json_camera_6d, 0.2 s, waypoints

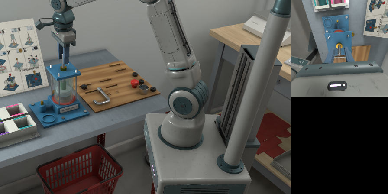R -312 -148 1376, -12 82 56, -57 -51 64, 32. Base. Camera 1750, 12 -83 -55
{"arm": {"position": [-0.312, -0.148, 1.376], "rotation": [-0.813, 0.243, -0.529, -0.570, -0.513, 0.642], "gripper": 0.032}, "base": [0.000, 0.000, 0.000]}

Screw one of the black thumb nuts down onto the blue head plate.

{"arm": {"position": [-0.306, -0.185, 1.352], "rotation": [-0.813, 0.243, -0.529, -0.570, -0.513, 0.642], "gripper": 0.032}, "base": [0.000, 0.000, 0.000]}
